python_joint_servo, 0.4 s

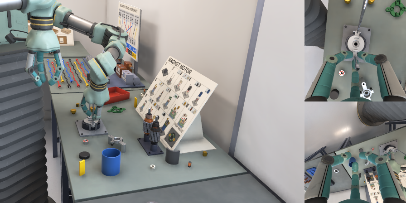R joints 96 29 -83 111 -123 121 132, 441 -98 1082, 0 0 -100, 0 100 0, 24, tips 0 -20 147, 17 10 147, -17 10 147. L joints 74 24 -92 93 -139 131 110, 419 156 883, -34 26 -90, 9 96 25, 14, tips 0 16 146, 13 -8 146, -13 -7 147. Torso joints 417. Base. Camera 1136 -722 1378, -44 83 -36, 87 49 8
right.servo_j([1.674, 0.505, -1.442, 1.937, -2.144, 2.106, 2.301])
right.gripper.move(0.024)
right.move_thumb(0.000, -0.020, 0.147)
right.move_index(0.017, 0.010, 0.147)
right.move_middle(-0.017, 0.010, 0.147)
left.servo_j([1.289, 0.427, -1.604, 1.616, -2.433, 2.282, 1.926])
left.gripper.move(0.014)
left.move_thumb(0.000, 0.016, 0.146)
left.move_index(0.013, -0.008, 0.146)
left.move_middle(-0.013, -0.007, 0.147)
torso.move(0.417)
base.move(0.000, 0.000, 0.000)

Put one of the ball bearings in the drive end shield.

left.servo_j([1.339, 0.437, -1.599, 1.650, -2.408, 2.323, 1.922])
left.gripper.move(0.015)
left.move_index(0.013, -0.007, 0.147)
left.move_middle(-0.013, -0.007, 0.146)
